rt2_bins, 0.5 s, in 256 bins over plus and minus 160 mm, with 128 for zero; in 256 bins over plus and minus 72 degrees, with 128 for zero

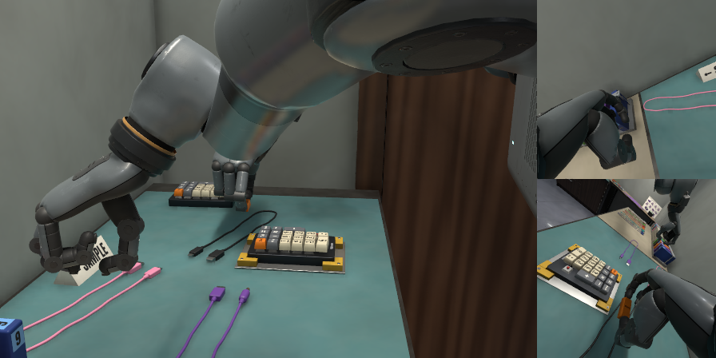R 533 -180 57, 2 1 -100, -3 100 1, 18, tips 18 23 107, 26 69 109, 6 44 66, -13 41 59. L 561 225 109, 1 1 -100, -90 -43 -1, 9, tips 17 -28 108, 26 -64 109, 6 -44 74, -13 -40 67. Camera 243 672 348, 26 -93 -26, -96 -27 0

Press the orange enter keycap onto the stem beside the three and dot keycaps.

0 85 134 128 128 128 189 218 127 128 128 128 128 128 128 128 128 128 128 128 128 128 128 128 128 128 231 128 128 128 128 128 128 128 128 128 128 128 128
